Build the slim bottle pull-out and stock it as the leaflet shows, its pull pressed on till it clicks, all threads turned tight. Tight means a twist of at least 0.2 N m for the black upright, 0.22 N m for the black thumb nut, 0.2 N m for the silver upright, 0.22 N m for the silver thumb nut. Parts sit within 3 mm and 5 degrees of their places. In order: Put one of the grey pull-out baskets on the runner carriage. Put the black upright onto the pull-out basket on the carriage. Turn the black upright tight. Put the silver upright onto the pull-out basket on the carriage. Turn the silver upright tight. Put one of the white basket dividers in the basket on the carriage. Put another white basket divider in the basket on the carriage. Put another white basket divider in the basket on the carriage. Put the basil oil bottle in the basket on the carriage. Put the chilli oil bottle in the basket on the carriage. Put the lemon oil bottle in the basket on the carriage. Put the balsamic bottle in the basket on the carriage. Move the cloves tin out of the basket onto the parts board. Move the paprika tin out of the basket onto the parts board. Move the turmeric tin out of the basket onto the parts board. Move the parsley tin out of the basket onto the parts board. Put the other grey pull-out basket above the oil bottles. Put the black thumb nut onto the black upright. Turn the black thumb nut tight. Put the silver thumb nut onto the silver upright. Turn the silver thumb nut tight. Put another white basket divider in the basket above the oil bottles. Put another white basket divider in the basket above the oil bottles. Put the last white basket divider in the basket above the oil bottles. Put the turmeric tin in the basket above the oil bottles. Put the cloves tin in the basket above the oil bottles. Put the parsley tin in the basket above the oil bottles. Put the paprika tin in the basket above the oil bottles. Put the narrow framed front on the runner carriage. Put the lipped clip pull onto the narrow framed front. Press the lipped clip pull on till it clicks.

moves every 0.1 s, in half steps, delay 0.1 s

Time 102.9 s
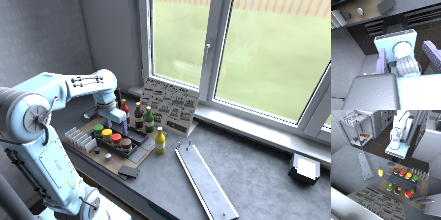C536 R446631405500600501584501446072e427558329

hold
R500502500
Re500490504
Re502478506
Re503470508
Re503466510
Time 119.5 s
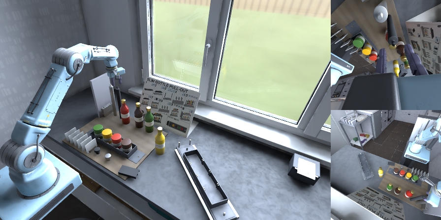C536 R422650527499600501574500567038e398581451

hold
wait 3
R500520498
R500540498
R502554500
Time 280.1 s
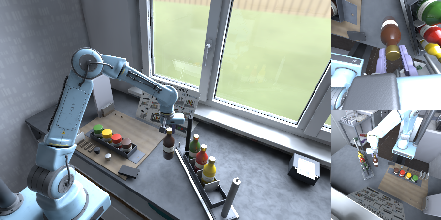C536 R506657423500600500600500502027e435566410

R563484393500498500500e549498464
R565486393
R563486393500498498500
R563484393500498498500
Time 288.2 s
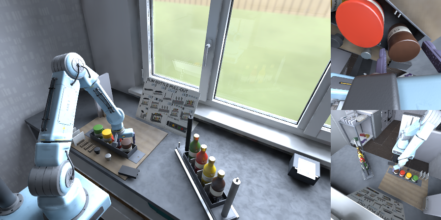C536 R440703449500600500598500522071e409578430

hold
hold
R502500500
hold
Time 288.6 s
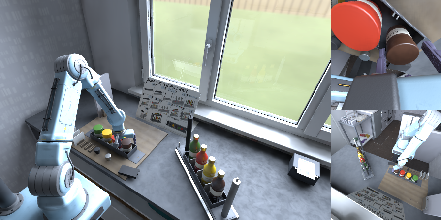C536 R441704449500600501598500522071e410579431

R500500500500500500482
hold
hold
hold
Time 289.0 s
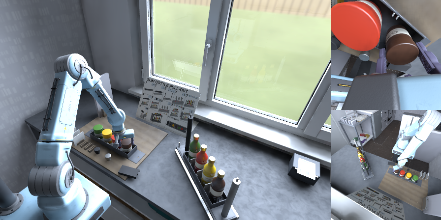C536 R441704449500600501598500522056e410579431

R500490500500500500495
R500474500
R500450500
R504426504e459462463
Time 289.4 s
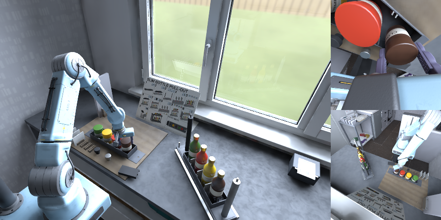C536 R441701449500600501598500522055e409577429

R518432528e466476477
R541462563e493512513
R557502587e517544543
R555534587e529566559
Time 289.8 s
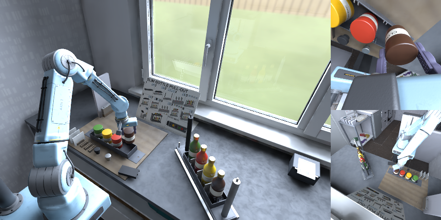C536 R445688456500600501598500522055e403574426

R545552570
R532556549
R518550528
R507544511
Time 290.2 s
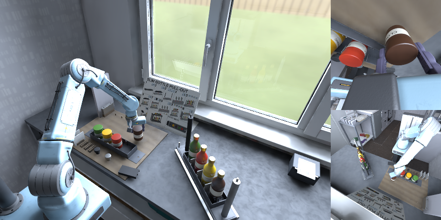C536 R456699472500600500598500522055e410587437

R502534502
R500516500
R500502500
hold
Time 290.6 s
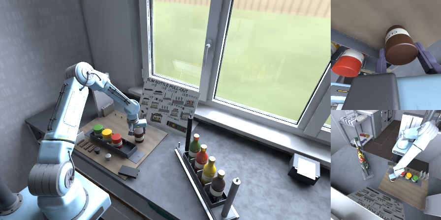C536 R456705473500600500598500522055e412592441

hold
R500500500500500500514
hold
hold
hold
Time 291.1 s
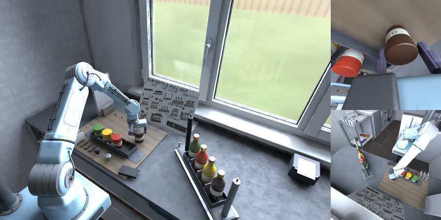C536 R456705473500600500598500522068e412592441

hold
hold
R498492500
R496476498
R490450495e478468480
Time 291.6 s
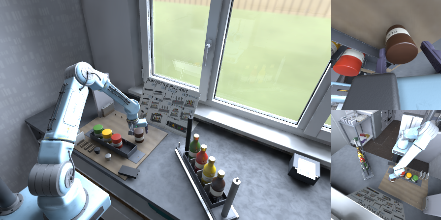C536 R456703473500600500598500522069e412592440

R481428492e464452469
R451436482e453446462
R413472465e439454461
R391504455e434466467
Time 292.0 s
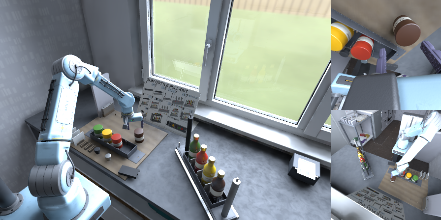C536 R450691470500600501598500522069e405582434

R393516455e440476473
R413514463e452484478
R436512473e465490483
R461508483e479494490
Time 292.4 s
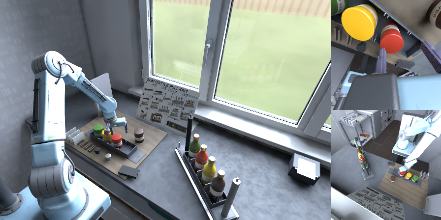C536 R426693460500600501598500522069e392576428

R485502493e490498497
R498500500
hold
hold
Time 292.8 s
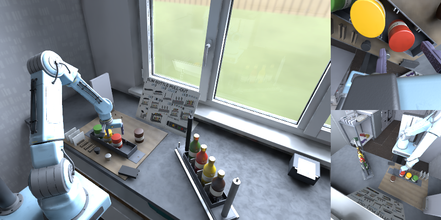C536 R423694459500600500598500522069e389576426

hold
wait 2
R500520500
R500538500
R502540500
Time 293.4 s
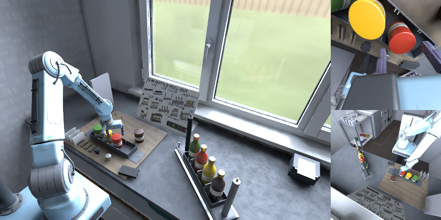C536 R423697459500600500598500522069e390577427

R502532500
R506524500
R508514503
R506506500
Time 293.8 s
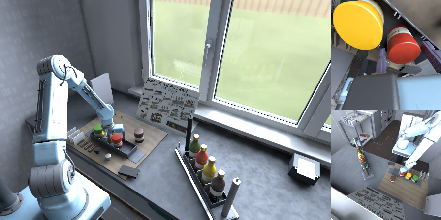C536 R424703459499600500598500522069e393581432

hold
hold
R500500500500500500484
hold
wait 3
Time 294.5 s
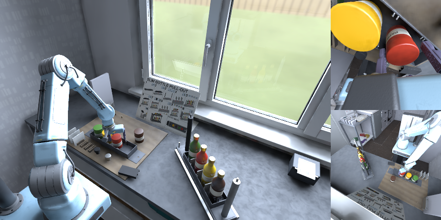C536 R424704459499600500598500522069e394582433

hold
R500496500500500500495
R500482500
R500462500
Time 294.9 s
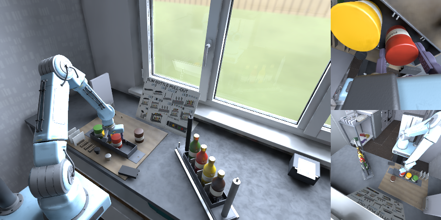C536 R424704459499600500598501522056e394582432

R502436502
R509422513e475462460
R530446547e490496495
R552484582e515532533
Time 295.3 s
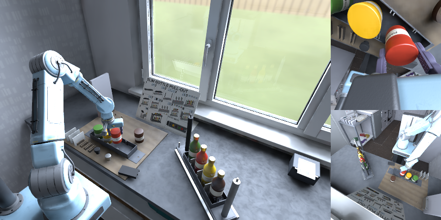C536 R425691460500600501598500522055e390575426

R561522593500500500500e532558557
R556542583
R538552557
R523556534
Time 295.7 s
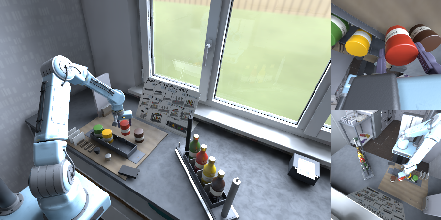C536 R437693478500600500598500522055e395585436

R509550515
R502542506
R500524502
hold
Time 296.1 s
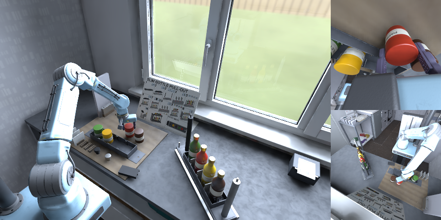C536 R440704483499600500598500522055e400594442

hold
R500500500500500500514
hold
hold
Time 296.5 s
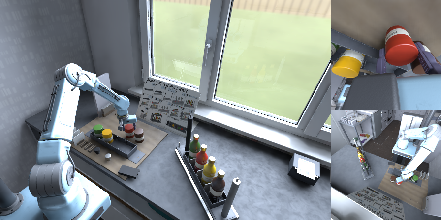C536 R440705483500600500598500522057e400595442

hold
R500498500
R498484500
R494464498
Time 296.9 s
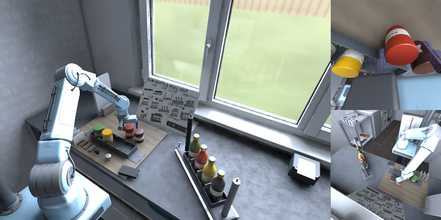C536 R440705483500600501598500522069e400595442

R485438493e474460472
R469426487e461450463
R430452472e447452460
R399490458e433464461
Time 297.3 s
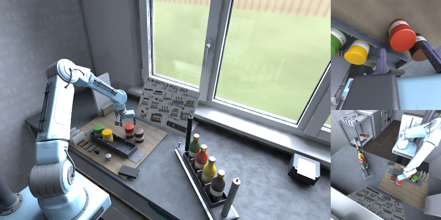C536 R436693481500600501598500522069e395587437

R389510453e429476464
R401514458e438484469
R424514468e454490476
R448510478
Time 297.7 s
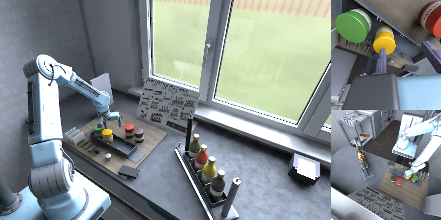C536 R414693472500600501598500522069e380581429

R475504490
R492502497
hold
R500500500
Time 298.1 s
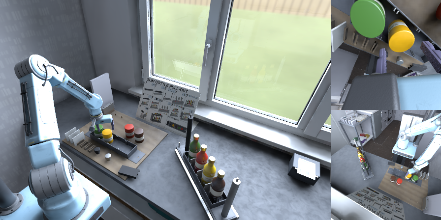C536 R407694469500600501598500522069e376580426

hold
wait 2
R500518500
R500538502
R504542502
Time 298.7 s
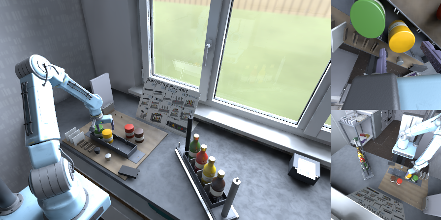C536 R407695469499600501598500522069e377581427

R504534500
R506522500
R508512503
R506504502
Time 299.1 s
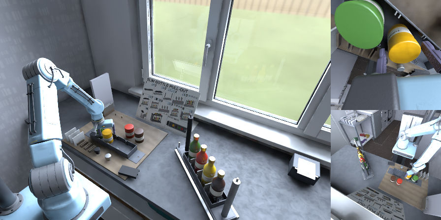C536 R408703469499600500598500522069e379585432

hold
hold
R500500498500500500484
hold
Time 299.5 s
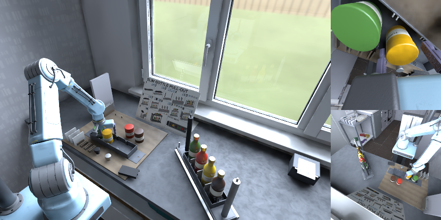C536 R408704470499600501598500522069e379586432

R500500500
hold
R500500500500500500495
hold
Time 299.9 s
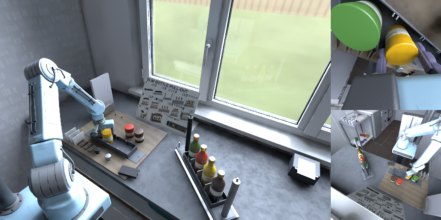C536 R408704470499600501598501522056e379586432

hold
hold
R500492500
R500474500
R502448502e486472473
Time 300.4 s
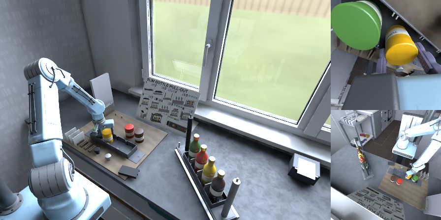C536 R408702470499600500598501522055e379585432

R504424506
R516430529
R543464566
R559504589
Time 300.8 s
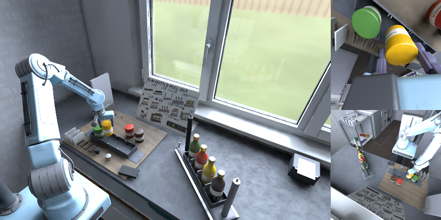C536 R411688474500600501598500522055e378579426

R557532589e535568563
R545548570
R529554544
R516550523
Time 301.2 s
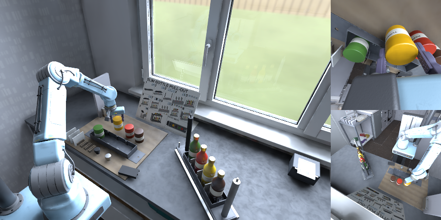C536 R422696491499600500598501522055e385591438

R507546511
R502534504
hold
hold
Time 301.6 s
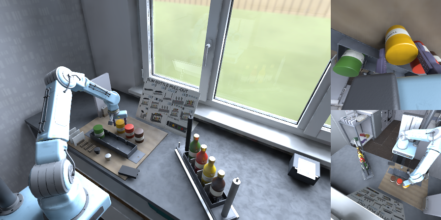C536 R424704494499600500598501522055e388599443

hold
R500500500
R500500500500500500514
hold
hold
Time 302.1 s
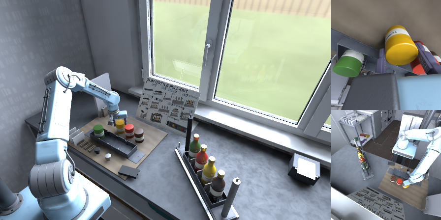C536 R424704493499600500598501522057e388599443

hold
R498492500
R496474500
R488450495
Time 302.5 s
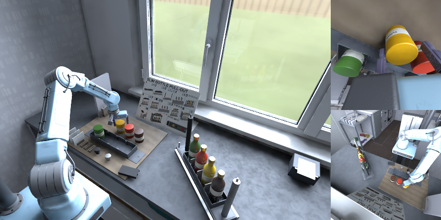C536 R423704493499600500598501522069e388599443

R479428490e474454468
R451438480
R413474463
R391504453
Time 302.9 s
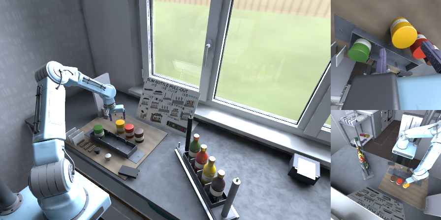C536 R418691491499600501598500522069e383590436

R393514455
R411514463e438494467
R438512473
R463508483
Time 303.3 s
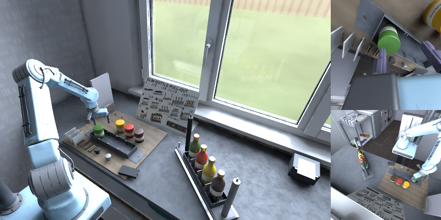C536 R397693482499600501598500522069e369586428

R485504493
hold
hold
hold
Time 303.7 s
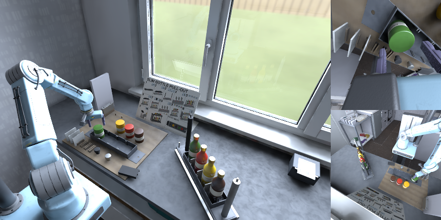C536 R390694479499600501598501522069e366586426

hold
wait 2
R500518500
R500536500
R502540500
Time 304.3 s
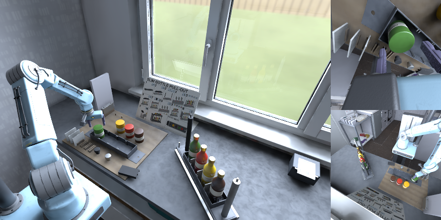C536 R390695479499600501598501522069e366586427

R502532500
R506522500
R508514503
hold
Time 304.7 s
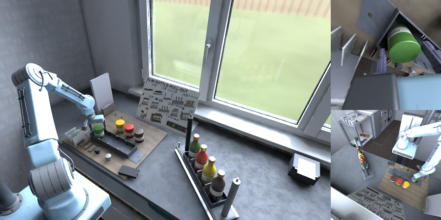C536 R391703479499600500598501522069e367591431

hold
R500500500
hold
R500500500500500500484
hold
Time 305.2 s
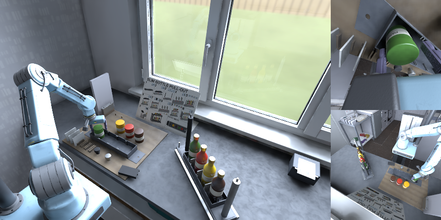C536 R392704480499600500598501522069e367591431

hold
hold
R500498500500500500495
R500482500
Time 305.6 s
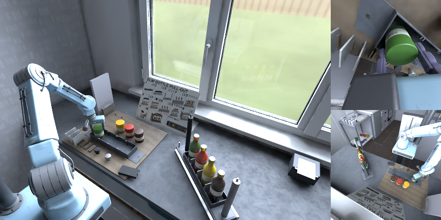C536 R392704480499600501598501522056e367591431

R500462500
R502436502e492466471
R509422513
R528444546
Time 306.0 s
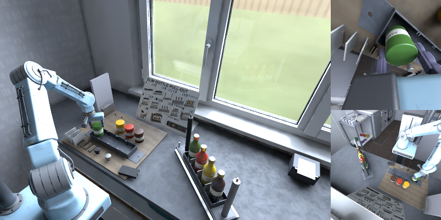C536 R392695480499600501598501522055e367587428

R552484580
R561520593
R556542583e539572563
R538552557
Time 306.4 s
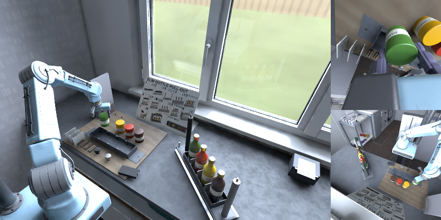C536 R401690494499600500598501522055e374591434

R521554534
R509548515
R504542506
R500524502
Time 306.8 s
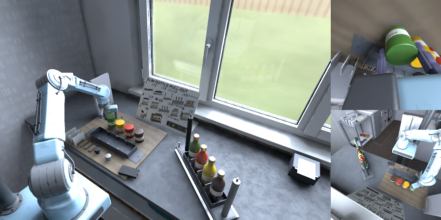C536 R407701503499600500598501522055e379603443

hold
hold
hold
R500500500500500498514
hold
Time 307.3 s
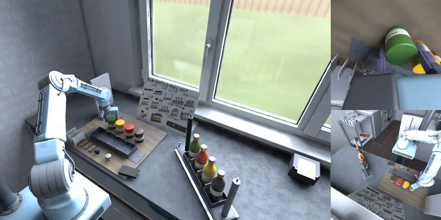C536 R407704503499600500598501522055e379605444

hold
hold
R500498500
R496482500
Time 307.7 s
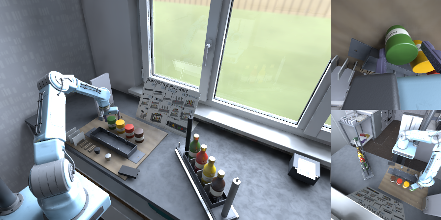C536 R407704503500600501598500522069e378605444

R496460496500498502500
R500438478500490502500
R508430456500480500500e501430460
R516458421500462500500e510424455
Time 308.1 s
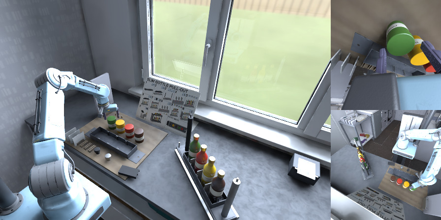C536 R407696501499600500597501525069e379598440

R523498389500446500500
R528520378500442500500
R526528376500442500500
R525538390500448500500
